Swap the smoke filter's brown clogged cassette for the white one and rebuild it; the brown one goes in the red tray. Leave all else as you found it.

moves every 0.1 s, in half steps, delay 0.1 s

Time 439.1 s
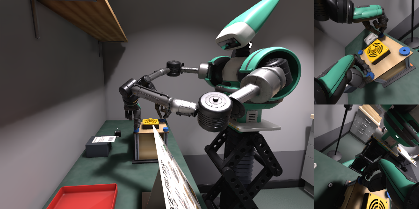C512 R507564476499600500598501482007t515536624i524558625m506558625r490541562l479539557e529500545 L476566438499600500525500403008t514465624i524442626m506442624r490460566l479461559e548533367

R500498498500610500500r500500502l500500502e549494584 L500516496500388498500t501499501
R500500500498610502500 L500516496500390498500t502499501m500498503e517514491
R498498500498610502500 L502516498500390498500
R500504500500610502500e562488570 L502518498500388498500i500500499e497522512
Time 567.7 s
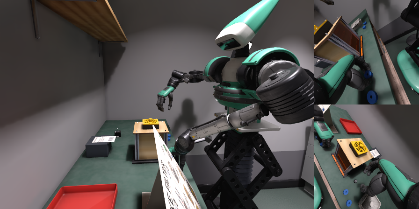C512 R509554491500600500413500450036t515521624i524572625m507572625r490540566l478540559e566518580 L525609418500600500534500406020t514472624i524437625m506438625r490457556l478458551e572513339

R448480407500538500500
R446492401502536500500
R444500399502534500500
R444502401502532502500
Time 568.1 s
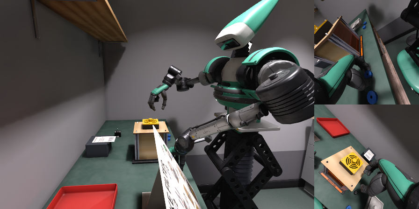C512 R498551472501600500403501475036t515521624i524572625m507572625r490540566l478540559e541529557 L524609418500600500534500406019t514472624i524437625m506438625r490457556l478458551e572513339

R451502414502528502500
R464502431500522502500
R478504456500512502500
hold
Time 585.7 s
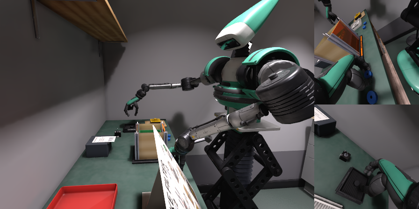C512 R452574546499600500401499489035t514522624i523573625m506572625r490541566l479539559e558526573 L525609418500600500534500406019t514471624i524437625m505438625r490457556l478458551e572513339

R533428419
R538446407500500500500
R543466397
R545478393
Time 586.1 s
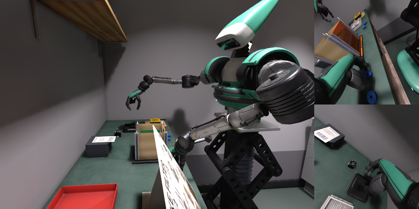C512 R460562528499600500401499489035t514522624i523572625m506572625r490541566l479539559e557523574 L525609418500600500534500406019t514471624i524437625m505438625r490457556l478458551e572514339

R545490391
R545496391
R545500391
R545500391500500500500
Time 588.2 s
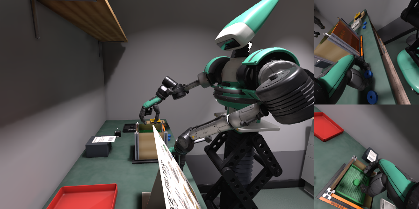C512 R490568457500600500400500490035t514522624i523572625m506572625r490541566l479539559e536539541 L524609418500600500534500406019t515471624i524437625m506438625r490457556l478458551e572514339

R502568500
R500544502
R500520500
hold
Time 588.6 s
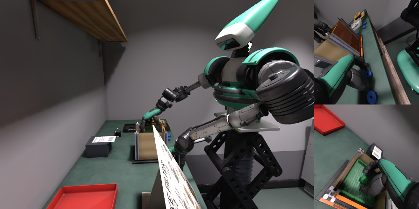C512 R490581457500600500400500490035t514522624i523572625m506572625r490541566l479539560e539543542 L524609418500600500534500406019t515471624i524437625m506438625r490457556l478458551e572514339

hold
hold
Rt501504500i500495500m500495500 Lt501493498i499505499m500502499
Rt501510500i500490500m500489500 Lt500501500i500501500m500501500
Rt500510500i500489500 Li500499500m500499500
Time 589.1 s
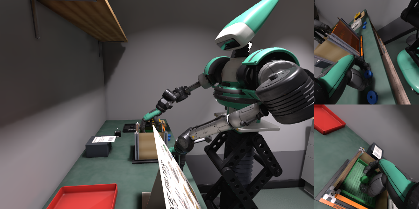C512 R490581457500600500400500490027t515526624i523568625m506567625r490541566l479539560e539543542 L524609418500600500534500406021t515472624i524436625m506437625r490457556l478458551e572514339

Rt500503500i500499500m500499500 Lt500501500i500498500m500498500
Rt500506498i500500499m500499498r500500498l500500498 Lt500501500i500498500m500497500
Rt501511496i499498498m500496497r500500497 Lt500503500i500497500m500497500
Rl501500497 Lt500507500i500493500m500491500r500500503l500501501
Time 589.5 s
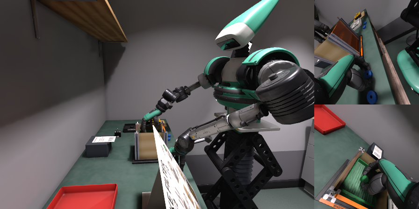C512 R490581457500600500400500490020t515530623i523564625m506565625r490541564l479539558e539543542 L525609418500600500534500406024t514473624i524434625m506435625r490457556l478458551e572514339

Rt500508498i500496499m500494498r500500497 Lt501508500i499492500m500490500r500501504l500502505
Rt500507499r500500497l501500498 Lt501508500i499492500m500491500r500503505l500501504
Rl500500498 Li499494500r500502505l500501503
R500490500r500500497l500500498 L500492500t500501501i500498501m500499501r500501506l501501505
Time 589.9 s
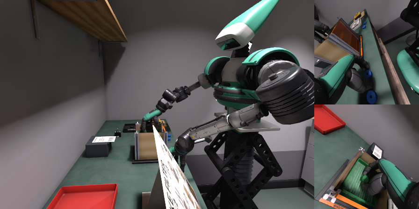C512 R490581457500600500400500490019t515529624i524563624m506564625r490540561l479539555e539543542 L525609418500600500534500406042t515482624i523425625m506425625r490460562l478460555e572514339

R500474500t500509498l500500498 L500476500t500494500i500502500m500502500r500500504l501501504
R500452500 L500452500500492500500t501487499i500506500m500506499r500499500l501500500
R500434500i499497500r500501498l500501498 L500432500500482500500t501482497i500508499m500508498r500500497
R500424500t501511497m500493498r500501498 L500418500500472500500t500501500i501500500m500500501r500500501l500500501
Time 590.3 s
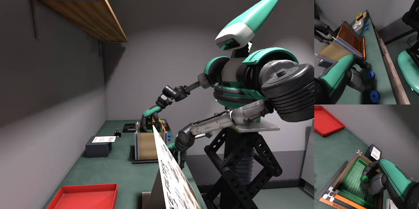C512 R490573457500600499400500490019t515530624i524563624m506565625r490540559l479540553e537541541 L525600418500600500540500408026t516470623i523430625m506430624r490459564l479461557e576511336

R500422500t501512497i499496499r500501498e479468492 L500410500500464500500t499508501m500498501l500500502
R498436500t501514496i499495498m499492497r500501499l500501499 L500406500500462498500i500497501
R498460500t501513496r500501499 L500406502500462498500
R495476514t501514496i499494499m499491497l500501499 L496412506500462500500
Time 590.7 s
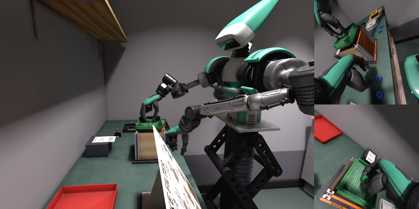C512 R490560457500600500400500490018t516530624i523563624m506564625r490542557l478541552e534536540 L525581418500600500562500422035t515478624i524427626m506428625r490460566l479461559e585507333

R485474537m500491497r499501499 L491420513500460500500
R472476566 L482432525500460500500e471478508
R460488591 L475446536500460500500e444472517
R455498607500500498500 L464460547500462498500e421476529
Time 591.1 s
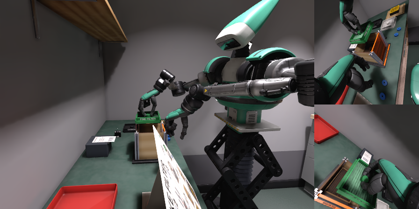C512 R485556469500600500400499490018t516530624i523563625m506564625r490542556l478542551e537533549 L521566422499600500582500443036t515478624i524428626m506428625r490460566l479461559e581503334

R452500610 L455474556500462498500e402482546
R453500608 L450488564500462500500e393484559
R455502607 L444494569500460502500
R455500609 L442496573500460502500
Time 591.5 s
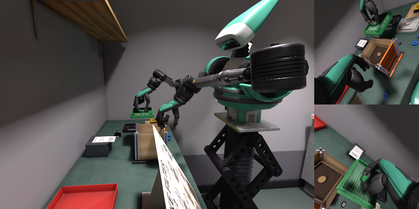C512 R475556492500600500400500490018t516530624i523563625m506564625r489542556l478542551e546529563 L511563434500600500595500468036t515478624i524428626m506428625r490460566l479461559e560500346

R455498609502498500500 L441498575500460500500
R455498609 L443500575500462500500
R455500607500500500500 L443500575500462500500
R455502607 L450500566500466502500e444500596
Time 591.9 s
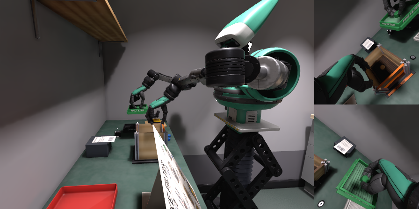C512 R466556514500600500401500489018t516530624i523563625m506564625r489542556l478542551e554525571 L498563450501600500600499495036t515478624i524428626m506428625r490460566l479461559e542500366

R457506607e520480520 L460500549500474502500e464498573
R457516605 L476500528500484502500
R457526601 L491498511
R464552589 L498502502502498500500
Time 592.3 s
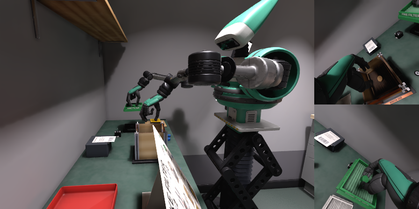C512 R456559537500600500401500490018t516530624i523563625m506564625r489542556l478542551e557523574 L492563457500600499600500509036t515478624i524428626m506428625r490460566l479461559e536500377

R467570579500498500500t500514496i499494498r500501500 L500500498
R474590564 L500500498500500500500
R482604545
R490608527
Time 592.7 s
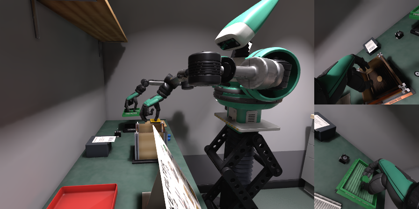C512 R450577551501600500401501489018t515530624i523562625m506564625r490543556l478542551e557527572 L492563457500600500600500509036t515478624i524428626m506428625r490460566l479461559e536500377

R495606512
R500588502
R502560496
R502532496
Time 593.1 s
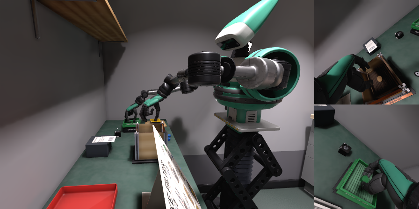C512 R449595553500600500401500489018t515530624i523562625m506564625r490543556l478542551e556533569 L492563457500600500600500509036t515478624i524428626m506428625r490460566l479461559e536500377

hold
R502504498
hold
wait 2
L498522500
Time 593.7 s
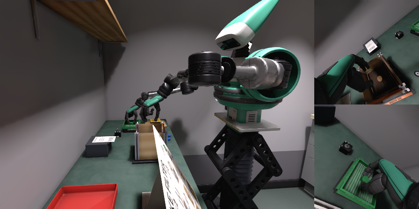C512 R449596553500600500401500489018t515530624i523562625m506564625r490543556l478542551e556534569 L492563457500600500600500509036t515478624i524428626m506428625r490460566l479461559e536500377

L496546502
L496572502
L496584500e497536508
L500588500e497536512
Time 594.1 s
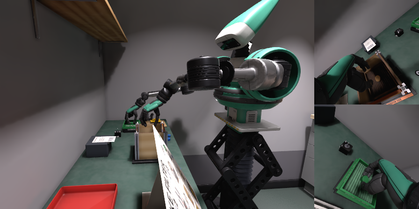C512 R449596553500600500401500489018t515530624i523562625m506564625r490543556l478542551e556534569 L492574457500600500600500509036t515478624i524428626m506428625r490460566l479461559e536507379

L500578500e497534514
L502562500
L500538500
L498518500
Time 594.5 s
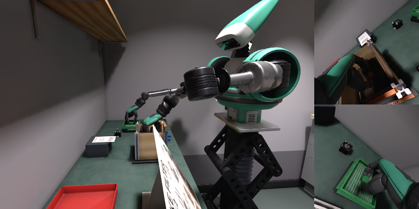C512 R449596553500600500401500489018t515530624i523562625m506564625r490543556l478542551e556534569 L492589457501600500600500509036t515478624i524428626m506428625r490460566l479461559e535513381

hold
hold
hold
Rt500507498i500498499m500496499 Lt500495500i500507499m500505500
Rt500499500i500499500m500499500 Lt500489500i500512499m500511500
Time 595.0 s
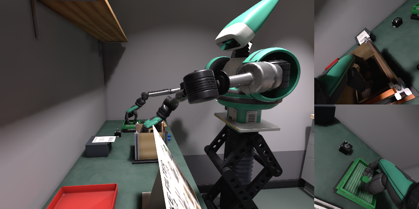C512 R449596553500600500401500489018t515530624i523562625m506564625r490543556l478542551e556534569 L492590457500600500600500509033t515477624i524429626m506429625r490460566l479461559e535514381

Ri500501500m500501500 Lt500496500i500503500m500502500
Rt500499500i500502500m500502500 Lt500501500i500500501m500501500
Rt500499500i500503500m500502500 Lt500498499i500501499m500502499
Rt500497500i500503500m500503500 Lt501491498i499506498m500507498r500500498l500500499
